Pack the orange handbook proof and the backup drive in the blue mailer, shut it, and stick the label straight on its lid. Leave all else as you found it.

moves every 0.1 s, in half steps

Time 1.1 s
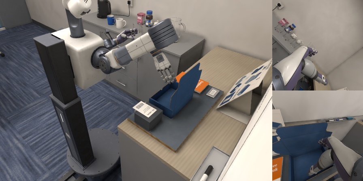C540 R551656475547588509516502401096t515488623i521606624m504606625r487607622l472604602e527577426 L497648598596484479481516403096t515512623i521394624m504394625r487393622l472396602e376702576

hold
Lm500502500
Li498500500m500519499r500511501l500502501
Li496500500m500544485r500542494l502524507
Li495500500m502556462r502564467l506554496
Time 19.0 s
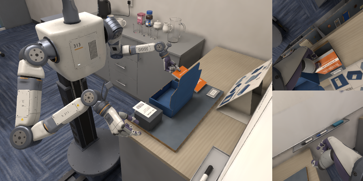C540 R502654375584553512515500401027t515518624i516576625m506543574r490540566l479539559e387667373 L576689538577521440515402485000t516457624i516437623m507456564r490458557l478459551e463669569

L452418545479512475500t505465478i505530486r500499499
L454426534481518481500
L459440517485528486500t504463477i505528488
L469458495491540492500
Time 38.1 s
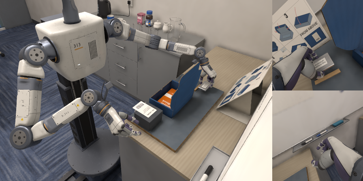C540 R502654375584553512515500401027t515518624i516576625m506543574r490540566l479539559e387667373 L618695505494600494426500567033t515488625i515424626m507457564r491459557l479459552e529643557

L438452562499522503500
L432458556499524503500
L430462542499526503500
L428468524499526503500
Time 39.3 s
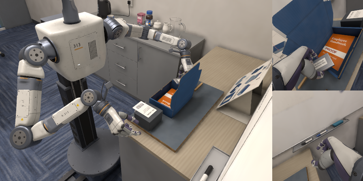C540 R502654375584553512515500401027t515518624i516576625m506543574r490540566l479539559e387667373 L575683497489599497468499595033t514488625i515424626m507456563r490458556l478459551e514635577

L445522417498514501500
L457520432
L481510466500504500500
L495504491
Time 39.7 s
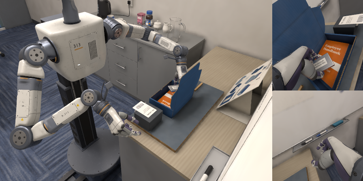C540 R502654375584553512515500401027t515518624i516576625m506543574r490540566l479539559e387667373 L566687484488599498474499597033t514488625i515424626m507456563r490458556l478459551e518636574

hold
Lt503475496i502524494m500499500r500499500
L500502500
L497518497
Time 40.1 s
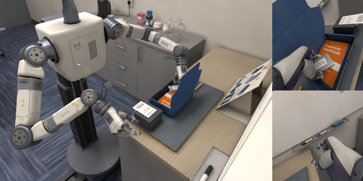C540 R502654375584553512515500401027t515518624i516576625m506543574r490540566l479539559e387667373 L566687484488599497474500597033t515488625i514424625m507455563r490458556l478459551e518636573

L494534494498500501500
L493544492
L496544493
L494546494
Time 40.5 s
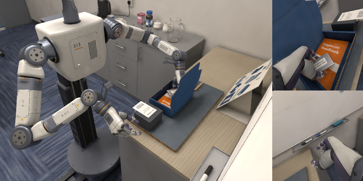C540 R502654375584553512515500401027t515518624i516576625m506543574r490540566l479539559e387667373 L565695483488599497475500597034t515488625i514424625m507455563r490457556l478459551e516641572

L493542492t501481497i503518496
L496526495t500494499i501506499
L499510498t500501500i500499500
Lt500503500i499497500
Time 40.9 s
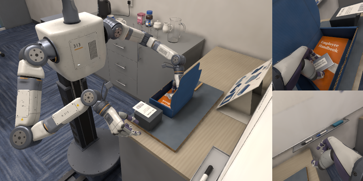C540 R502654375584553512515500401027t515518624i516576625m506543574r490540566l479539559e387667373 L564701482488599496474500597035t515489624i514423625m507455563r490457556l478459551e516644571

Lt500505500i499495500
Lt500507500i500490500m500501505r500500503l500500503
Lt500504500i501492500m500502507r500501504l500501503
Lt500499500m500502507r500502507l501502506
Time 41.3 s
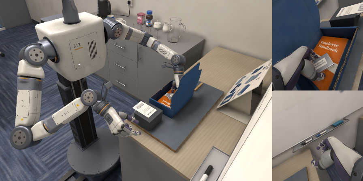C540 R502654375584553512515500401027t515518624i516576625m506543574r490540566l479539559e387667373 L564701482488599496474500597045t515495624i514414625m507456567r490458558l478459553e516644571

Li501500500m500500506r500501504l500501504
Lm500500505r500499504l500500503
Lr500500502l500500502
Lr500500502
